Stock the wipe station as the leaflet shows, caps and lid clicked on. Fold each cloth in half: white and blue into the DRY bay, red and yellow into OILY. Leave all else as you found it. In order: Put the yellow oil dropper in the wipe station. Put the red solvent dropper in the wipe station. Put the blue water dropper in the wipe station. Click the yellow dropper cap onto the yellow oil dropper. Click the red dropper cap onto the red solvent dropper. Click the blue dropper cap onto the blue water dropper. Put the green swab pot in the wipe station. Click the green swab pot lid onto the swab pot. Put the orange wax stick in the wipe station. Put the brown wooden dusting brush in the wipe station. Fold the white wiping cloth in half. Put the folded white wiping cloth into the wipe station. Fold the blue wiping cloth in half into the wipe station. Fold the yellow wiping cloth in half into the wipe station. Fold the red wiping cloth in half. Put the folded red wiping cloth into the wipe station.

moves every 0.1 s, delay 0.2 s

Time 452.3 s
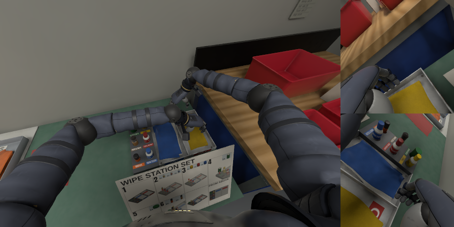C550 R518634375520598506407521471060t515509624i521584626m504584626r487585622l472587609e580566325 L534634334509600503405509470060t515491624i521416625m504416625r487415621l472413609e428582304 E492550

R465479492498500506500 L462479490498500503500
R467481492498500506500e487494503 L465481491499500503500
R470483493498500506500 L468482492499500503500
R475485494498500505500 L472484492
R478486495499500504500 L476487494499500502500e479486492
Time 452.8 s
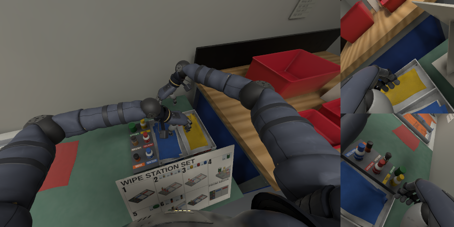C550 R501624371509600503405510470060t515509624i521584626m504584626r487585622l472587609e574565326 L515624329504600502405505470060t515491624i521416625m504416625r487415621l472413609e413576300 E492550

R482489496499500504500 L480489495499500502500
R485491496499500504500 L483491496499500502500
R489493497 L487493496
R492495498500500501500 L492495498499500501500
R496497499500500501500 L496497499
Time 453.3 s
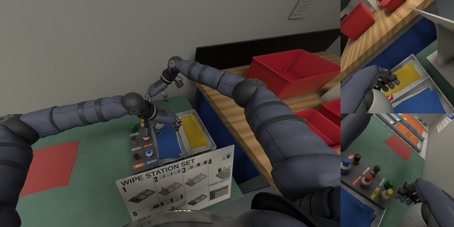C550 R488616368501600500405501470060t515509624i521584626m504584626r487585622l472587609e569563327 L501616326501600501405501470060t515491624i521416625m504416625r487415621l472413609e401569295 E492550

hold
L500500500
hold
hold
B500500503
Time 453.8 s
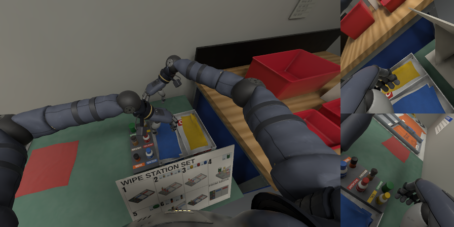C550 R487615368500600500405500470060t515509624i521584626m504584626r487585622l472587609e568563327 L500615325500600500405500470060t515491624i521416625m504416625r487415621l472413609e401568295 E492550

B499500509
B498500516
B498500522
R498500499 B498500528
B497500534
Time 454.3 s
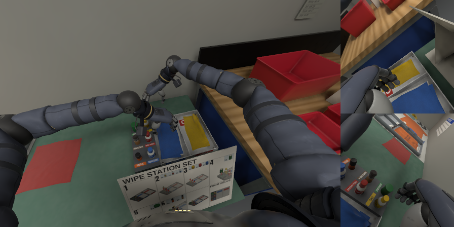C550 R487615368500600500405500470060t515509624i521584626m504584626r487585622l472587609e568563327 L500615325500600500405500470060t515491624i521416625m504416625r487415621l472413609e400568295 E492550

R499500500 L499500500 B496500540
B496500546
R499499499 B495500551
B495500555
B495500560
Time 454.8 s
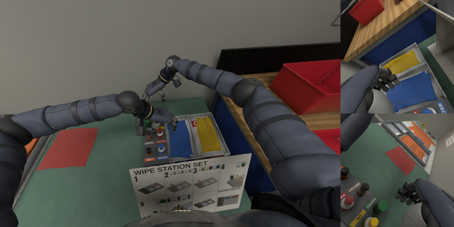C550 R486615368500600500405500470060t515509624i521584626m504584626r487585622l472587609e568564327 L500615325500600500405500470060t515491624i521416625m504416625r487415621l472413609e400568295 E492550

B494500564
B493500568
B493500572
R499499499 L499499499 B493500575
B493499578
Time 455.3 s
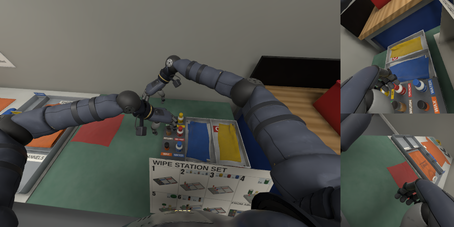C550 R486615368500600500405500470060t515509624i521584626m504584626r487585622l472587609e567563327 L500615325500600500405500470060t515491624i521416625m504416625r487415621l472413609e400568295 E492550

B493499580
B493499582
L500500499 B492499583
B492499584
B492499584
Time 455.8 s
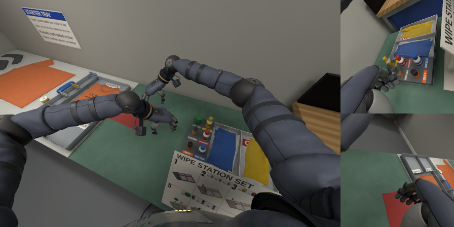C550 R486615368500600500405500470060t515509624i521584626m504584626r487585622l472587609e567563327 L499615325500600500405500470060t515491624i521416625m504416625r487415621l472413609e400568294 E492550

B492499583
B492499583
B493499582
B493499580
B493499577
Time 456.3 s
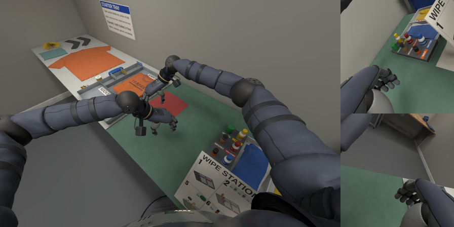C550 R486615368500600500405500470060t515509624i521584626m504584626r487585622l472587609e567563327 L499615325500600500405500470060t515491624i521416625m504416625r487415621l472413609e400568294 E492550

B493499575
B493499572
B494499568
B494499564
R501500500 L501500500 B494500560
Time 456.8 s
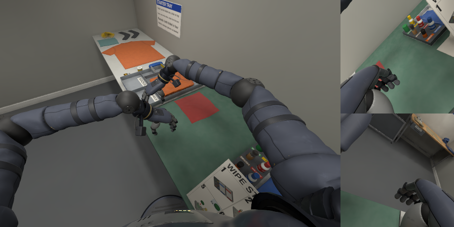C550 R486615368500600500405500470060t515509624i521584626m504584626r487585622l472587609e567563328 L499615325500600500405500470060t515491624i521416625m504416625r487415621l472413609e400568295 E492550

B495500556
B496500551
L501500500 B496500546
R501500500 B496500541
B497500535
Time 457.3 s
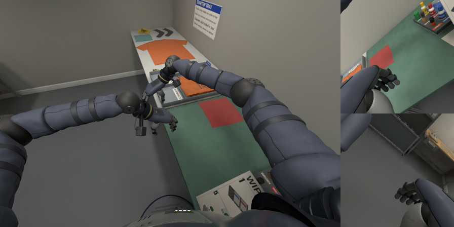C550 R486615368500600500405500470060t515509624i521584626m504584626r487585622l472587609e568563327 L500615325500600500405500470060t515491624i521416625m504416625r487415621l472413609e401568295 E492550

B498500529
R501500500 B498500523
L501500501 B498500517
R502500500 L502500500 B499500510
B501500504
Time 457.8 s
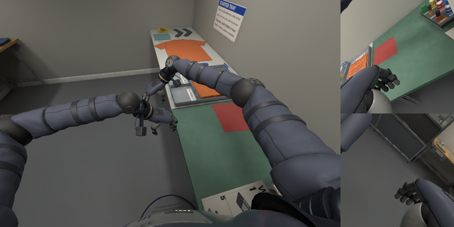C550 R486615368500600500405500470060t515509624i521584626m504584626r487585622l472587609e568563327 L500615325500600500405500470060t515491624i521416625m504416625r487415621l472413609e401568295 E492550

B507500500
L500500501 B517500499
B529500500
B540500501
B549500501
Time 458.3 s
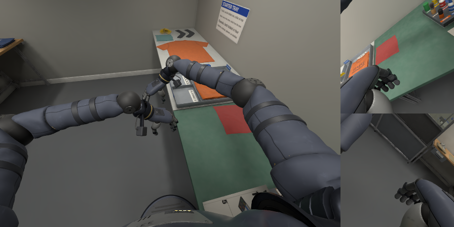C549 R486615368500600501405500470060t515509624i521584626m504584626r487585622l472587609e568564329 L500615326500600500405500470060t515491624i521416625m504416625r487415621l472413609e400569297 E492550

B555500501
B559500500
B559500500
B557500500
B553500500
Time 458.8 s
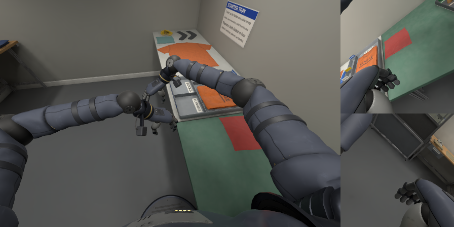C550 R487615368500600500405500470060t515509624i521584626m504584626r487585622l472587609e568564327 L500615325500600500405500470060t515491624i521416625m504416625r487415621l472413609e401568295 E492550

B546500500
B536500500
B524500500
B512500500
B504500497
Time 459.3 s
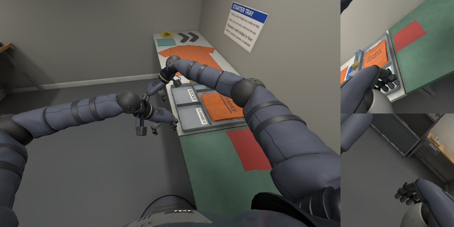C550 R487616367500600500405500470060t515509624i521584626m504584626r487585622l472587609e568563326 L500616325500600499405500470060t515491624i521416625m504416625r487415621l472413609e401568293 E492550

B501500489
B502500479
B504500469
R502501503 L502501502 B506500461
B507499453
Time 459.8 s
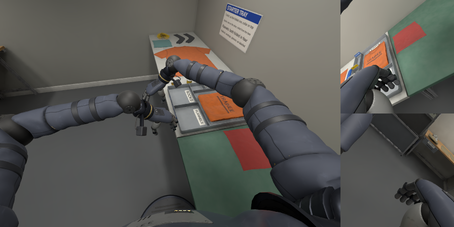C549 R487615368500600500405500470060t515509624i521584626m504584626r487585622l472587609e568564328 L500615325500600500405500470060t515491624i521416625m504416625r487415621l472413609e401569295 E492550

R502499500 L501500500500501500500 B508499445
R502499499500501500500 L501499499 B509499439
B509499433
B510499429
B511499425
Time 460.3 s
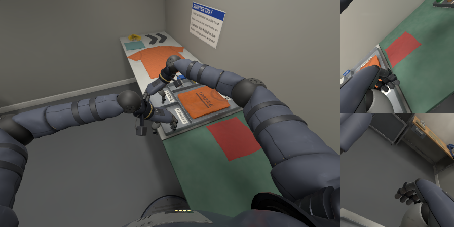C550 R487615368500600500404500471060t515509624i521584626m504584626r487585622l472587609e569563327 L500615325500600500404500471060t515491624i521416625m504416625r487415621l472413609e401569295 E492550

L501500500 B511499423
B511499421
B512499421
B512499423
B511499426
